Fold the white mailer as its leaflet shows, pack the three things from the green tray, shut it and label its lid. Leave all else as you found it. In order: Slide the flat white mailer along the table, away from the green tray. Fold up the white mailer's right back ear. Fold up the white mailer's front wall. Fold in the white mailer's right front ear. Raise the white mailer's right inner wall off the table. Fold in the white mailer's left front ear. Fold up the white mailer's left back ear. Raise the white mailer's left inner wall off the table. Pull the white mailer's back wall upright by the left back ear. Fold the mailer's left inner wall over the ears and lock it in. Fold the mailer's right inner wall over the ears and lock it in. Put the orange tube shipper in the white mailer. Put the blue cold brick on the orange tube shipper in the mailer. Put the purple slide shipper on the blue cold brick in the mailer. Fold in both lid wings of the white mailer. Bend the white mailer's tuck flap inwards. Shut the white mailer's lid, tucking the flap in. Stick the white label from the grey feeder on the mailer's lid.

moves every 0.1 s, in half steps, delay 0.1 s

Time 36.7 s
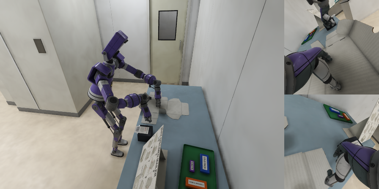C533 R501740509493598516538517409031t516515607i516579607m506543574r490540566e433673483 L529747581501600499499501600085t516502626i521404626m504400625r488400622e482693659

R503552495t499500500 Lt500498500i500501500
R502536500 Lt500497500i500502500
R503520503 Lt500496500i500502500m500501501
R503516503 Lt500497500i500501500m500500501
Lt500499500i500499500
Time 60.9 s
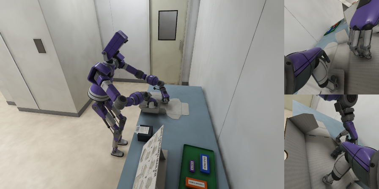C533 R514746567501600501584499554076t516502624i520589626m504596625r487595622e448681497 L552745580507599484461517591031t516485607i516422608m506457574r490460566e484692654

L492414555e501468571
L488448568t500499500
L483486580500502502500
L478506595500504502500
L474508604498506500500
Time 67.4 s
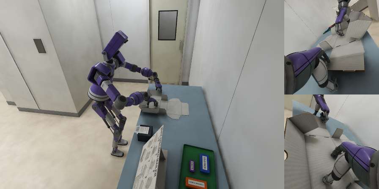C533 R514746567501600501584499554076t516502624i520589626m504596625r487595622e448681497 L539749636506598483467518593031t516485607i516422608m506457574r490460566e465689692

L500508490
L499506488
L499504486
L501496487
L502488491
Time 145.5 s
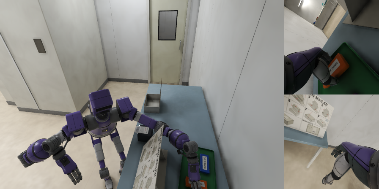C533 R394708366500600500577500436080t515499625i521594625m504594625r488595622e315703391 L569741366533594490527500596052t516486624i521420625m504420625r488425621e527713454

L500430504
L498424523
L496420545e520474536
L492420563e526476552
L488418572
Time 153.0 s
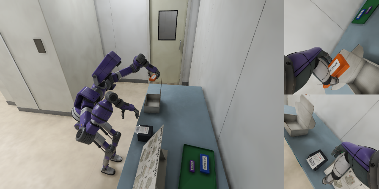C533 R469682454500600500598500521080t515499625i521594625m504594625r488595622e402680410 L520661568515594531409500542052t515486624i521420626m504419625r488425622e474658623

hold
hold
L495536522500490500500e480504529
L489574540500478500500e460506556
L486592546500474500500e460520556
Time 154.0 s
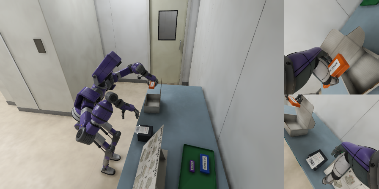C533 R469682454500600500598500521080t515499625i521594625m504594625r488595622e402680410 L517690579507594534402500520052t515486624i521420626m504419625r488425622e464665635

L498590500500494500500
L500590492
L503590477
L504588464e519530477
L506588466e518528479
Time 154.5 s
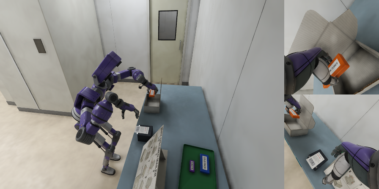C533 R469681454500600500598500521080t515499625i521594625m504594625r488595622e402680410 L517716576506594534401500516052t515486624i521420626m504419625r488425622e465676635

L506584474e512538481
L503582487
L503580495
L502572500
L502562500
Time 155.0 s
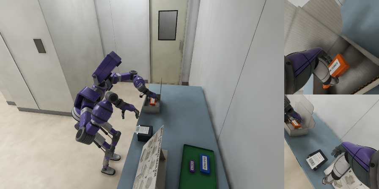C533 R469682454500600500598500521080t515499625i521594625m504594625r488595622e402680410 L518737572506594534401500516052t515486624i521420626m504419625r488425622e466685632

L500546500
L500532500
L500520500
L500512500t499491499i500505499m500503499
L500506500t500497500i500502500m500501500
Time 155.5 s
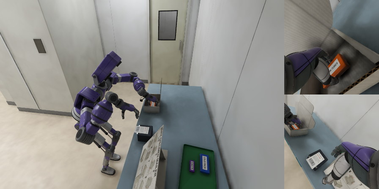C533 R469681454500600500598500521080t515499625i521594625m504594625r488595622e402680410 L518745572506594534401500516052t515486624i521420625m504419625r488425622e465689631

Lt500501500i500499500m500499500r500499500
Lt500501500i500499500m500498500r500498500
Lt500502500i500498500m500498500r500497500
Lt500502500i500498500m500497500r500496500
Lt500506500i500495500m500495500r500492500
Li500495500r500490500
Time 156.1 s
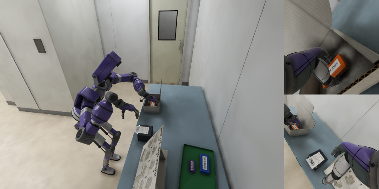C533 R469682454500600500598500521080t515499625i521594625m504594625r488595622e402680410 L518745572506594534401500516058t515489624i521417626m504416625r487421621e465689631

hold
hold
hold
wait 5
L500496500
L500474500
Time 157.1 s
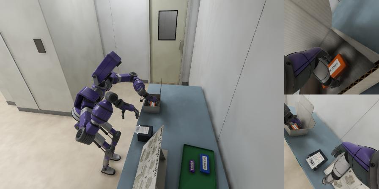C533 R469681454500600500598500521080t515499625i521594625m504594625r488595622e402680410 L518745572506594534401500516066t515494624i521412626m504413625r487412621e465689631

L500446500e503474505
L498414500e506462507
L497396503e505458505
L496396509e500458510
L496402517
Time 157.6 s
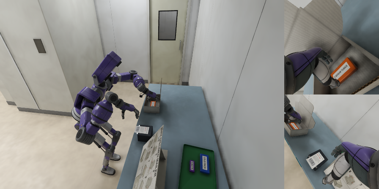C533 R469681454500600500598500521080t515499625i521594625m504594625r488595622e402680410 L518727573506594534401501516066t515494624i521412626m504413625r487412621e466680633

L495410530
L494412536
L495412530
L497412515498500500500
L498414500494500501500
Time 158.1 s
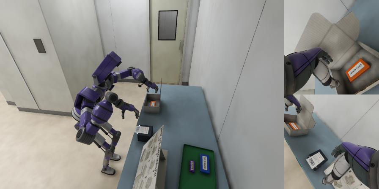C533 R469681454500600500598500521080t515499625i521594625m504594625r488595622e402680410 L516703580506594534401501516066t515494624i521412626m504413625r487412621e463672637

L497412488490502500500e508466492
L497416478485504499500e510468490
L497416470481504498500e511468487
L497418460475506498500
L497416449470506497500
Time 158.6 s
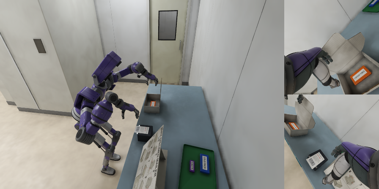C533 R469681454500600500598500521080t515499625i521594625m504594625r488595622e402680410 L516683575507597523402503519066t515494624i521412626m504413625r487412621e465665635

L496420439469506497500
L497424435469506497500
L500452455479506499500
L500482482
hold
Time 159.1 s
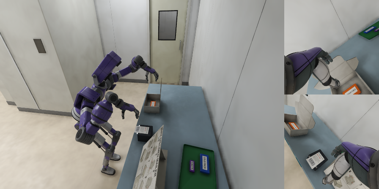C533 R469682454500600500598500521080t515499625i521594625m504594625r488595622e402680410 L515664560510599498403510523066t515494624i521412626m504413625r487412621e470660628

hold
hold
hold
B501499497
B505496490
B510493479
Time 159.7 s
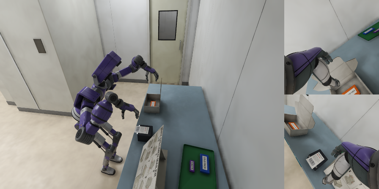C533 R468681453500600500598500520080t515499625i521594625m504594625r488595622e402680410 L515664559510599498403510523066t515494624i521412626m504413625r487412621e470660628

B515489468
B520484457
B524480449
B527477440
B530475432
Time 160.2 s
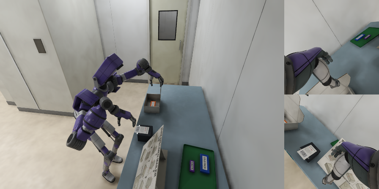C533 R462681428500600500600500504080t515499625i521594625m504594625r488595622e388680396 L525664525509599496408510539066t515494624i521412626m504413625r487412621e493660599

B533472425
B536470421
B537469419
B537468417
B537468416
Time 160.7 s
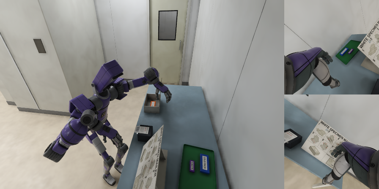C533 R441681389500600500597500475080t515499625i521594625m504594625r488595622e361680380 L529664464508599494423510563066t515494624i521412626m504413625r487412621e519660544

B535470421
B534471423
B531473429
B529476435
B526479443
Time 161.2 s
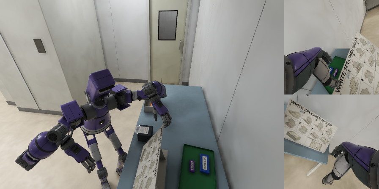C533 R414682362500600500588500452080t515499625i521594625m504594625r488595622e337680372 L518664412506600492441510580066t515494624i521412626m504413625r487412621e527660498

B522483452
B517486462
B513490472
B508494483
hold
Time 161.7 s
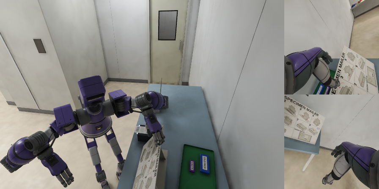C533 R394682348500600501580500439080t515499625i521594625m504594625r488595622e317680370 L505664382505600491454510588066t515494624i521412626m504413625r487412621e527660461

hold
hold
hold
hold
hold
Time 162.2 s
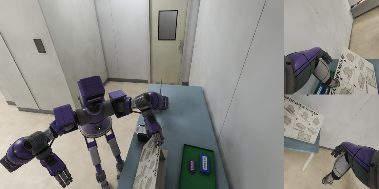C533 R394682348500600500580500439080t515499625i521594625m504594625r488595622e317680370 L505664383505599491454510588066t515494624i521412626m504413625r487412621e527660461

hold
L544506507499486502500t500501500i500499500m500499500r500499500
L587512514500472504500t500506500i500494500m500493500r500493500
L610518519501466507500t500507500i500493500
L603522518499468506500
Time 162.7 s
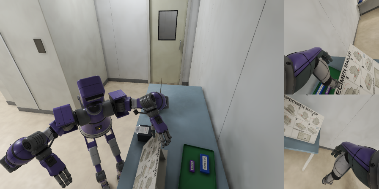C533 R394681349500600500580500439080t515499625i521594625m504594625r488595622e317680370 L519666385503600492441509580077t515499625i521407626m504407626r487407621e528662466

L602528517499470506500
L597530517500472504500
L594532515498474504500e503508533
L593536517498474504500
L591538516498476504500
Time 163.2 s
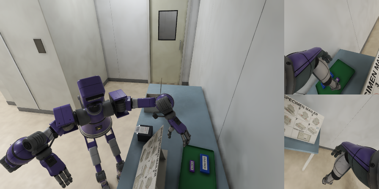C533 R394682348500600500580500439080t515499625i521594625m504594625r488595622e317680370 L545674389500600491422506562081t515501624i521405626m504406625r487405621e529665475

L587542514500478504500
L589550515501480503500
L586556513499480502500
L585564515499480502500
L583568514499482502500
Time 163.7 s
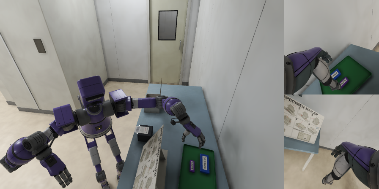C533 R394681348500600500580500439080t515499625i521594625m504594625r488595622e317680370 L567688393498600491412503547081t515501624i521405626m504406625r487405621e529670477

L577572513499484502500
L573576511499486502500
L565580509499488502500
L558582510499490502500e499516493
L548584507500492500500
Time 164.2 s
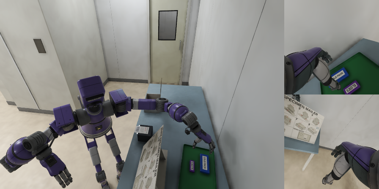C533 R394681348500600500580500439080t515499625i521594625m504594625r488595622e317680370 L586708396497599490407500536081t515501624i521405626m504406625r487405621e529675475

L544590507500494500500
L536598505500494500500
L529592504
L519562503
L506520501
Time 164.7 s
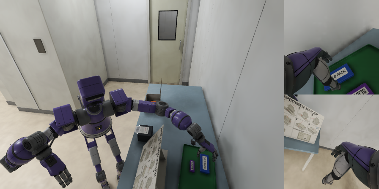C533 R394682348500600500580500439080t515499625i521594625m504594625r488595622e317680370 L594729398496599491405500532081t515501624i521405626m504406625r487405621e528681472

hold
L500498500
L502504501
L504524502
L507546504
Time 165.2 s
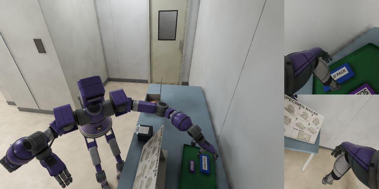C533 R394681348500600500580500439080t515499625i521594625m504594625r488595622e317680370 L595732398497599490405500532081t515501624i521405626m504406625r487405621e528682471

L505556503
L504550500
L501542498
L500534500
L499522502
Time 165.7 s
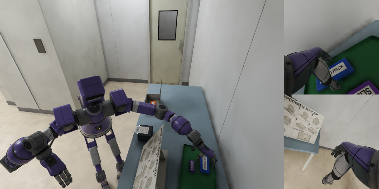C533 R394681348500600500580500439080t515499625i521594625m504594625r488595622e317680370 L596744399497599490405500532081t515501624i521405626m504406625r487405621e527687469

L500508500
hold
Lt500497500i500502500m500503500r500503500
Lt500492500i500508500m500508500r500509500
Lt500488500i500511500m500512500r500513500
Lt500488500i500511500m500512500r500512500
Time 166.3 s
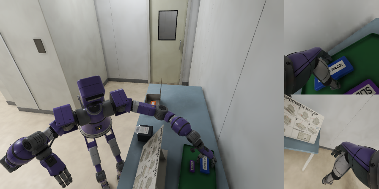C533 R394681348500600500580500439080t515499625i521594625m504594625r488595622e317680370 L596745399497599490405500532070t515496624i521411626m504411625r487411621e527688469

Lt500489500i500511500m500512500r500512500
Lt500501500m500503500r500504500
Lt500497500i500499500m500499500r500501500
Lt500491499i500499499m500499499
Lt500486499i500501500m500501499
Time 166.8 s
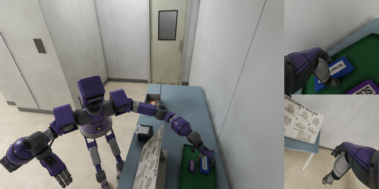C533 R394681348500600500580500439080t515499625i521594625m504594625r488595622e317680370 L596745399497599490405500532056t516491625i521420626m504420626r487421622e527688469

L500496500t500489499i499503500
L500492500t499488499i499508499m500506499
L500478500i500508499
L500462500e505478507
L500442500
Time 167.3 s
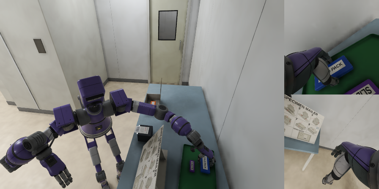C533 R394682348500600500580500439080t515499625i521594625m504594625r488595622e317680370 L596743399497599490405500532053t516488624i521419625m504420625r487420622e527687470

L499428502
L492416498
L481408497500502500500
L469398495500504500500
L460396495500506500500
